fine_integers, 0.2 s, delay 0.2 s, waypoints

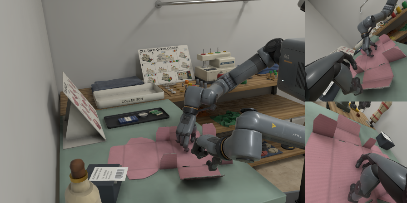R 603 35 9, -6 -10 -99, 65 75 -11, 32, tips 17 13 110, 27 80 111, 6 44 75, -13 40 67. L 623 298 102, 19 -38 -91, -32 85 -42, 13, tips 18 -25 107, 26 -65 107, 6 -44 74, -13 -40 65. Base. Camera 865 1033 581, -11 -94 -33, -99 14 -5
60276,3526,869,-10784,-29212,1784,3248,1710,1276,10970,2694,7983,11117,560,4365,7485,-1312,4043,6687,62349,29794,10224,-5420,29029,-6290,1302,1811,-2492,10664,2565,-6497,10714,560,-4391,7352,-1313,-4018,6522,0,0,0

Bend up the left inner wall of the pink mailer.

60195,3436,36,-10766,-29132,2087,3808,1716,1258,10968,2778,8896,11360,560,4358,7517,-1314,4042,6696,62440,32438,7271,-3326,28622,-7973,1226,1750,-2695,10697,2532,-6331,10754,560,-4404,7475,-1314,-4029,6647,-2,0,-13
